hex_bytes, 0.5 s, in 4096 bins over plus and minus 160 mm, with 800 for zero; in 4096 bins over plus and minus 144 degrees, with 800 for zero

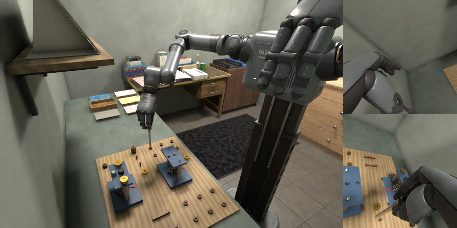R -91 435 690, 0 100 -1, -29 0 -96, 9, tips 16 35 123, 25 60 125, 6 60 124, -13 42 57. L 192 88 296, 0 100 0, 76 -1 65, 96, tips 17 13 122, 29 -106 123, 6 -107 125, -18 -107 121. Base. Camera 674, 1 48 88, 100 -1 0

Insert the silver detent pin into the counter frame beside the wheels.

CFAA1A65A800800800FFF800800800800800800800800800800800800800800800800800800000800800800800800800800800800800800800800800800
